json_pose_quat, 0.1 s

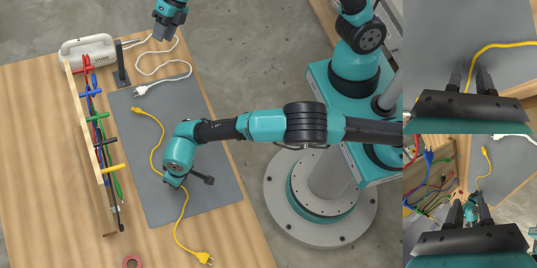R 675 -293 307, 47 43 -78, -76 -26 -60, 30. L 730 58 23, -1 1 -100, 77 64 0, 30. Camera 957 691 1676, -19 -41 -89, -95 31 5
{"right": {"position": [0.675, -0.293, 0.307], "rotation": [0.324, -0.790, 0.514, -0.084], "gripper": 0.030}, "left": {"position": [0.730, 0.058, 0.023], "rotation": [0.003, -0.424, -0.906, -0.002], "gripper": 0.030}}

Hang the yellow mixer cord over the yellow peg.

{"left": {"position": [0.731, 0.061, 0.019], "rotation": [0.003, -0.428, -0.904, -0.002]}}
